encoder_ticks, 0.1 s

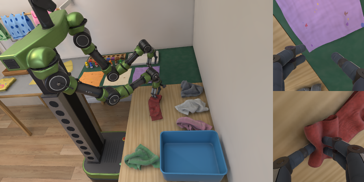R joints -40 34 61 8 -69 161, 539 166 32, -13 -20 -97, -51 -82 24, 12, tips 0 -14 144, 12 15 146, -12 15 146. L joints 22 13 112 -21 -90 -152, 516 435 151, 0 0 -100, 56 83 0, 49, tips 0 34 145, 12 -32 147, -12 -33 147. Torso joints 628. Base. Camera 651 -893 1062, -18 73 -66, 98 9 -17
1596,2429,2741,2143,1258,3874,12,0,-14,144,12,15,146,-12,15,146,2293,2192,3321,1808,1027,318,49,0,34,145,12,-32,147,-12,-33,147,628,0,0,2048

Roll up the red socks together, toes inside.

1598,2418,2764,2153,1258,3866,10,0,-14,144,12,14,145,-12,14,145,2293,2192,3321,1808,1027,318,50,0,34,145,12,-33,147,-12,-32,147,628,0,0,2048
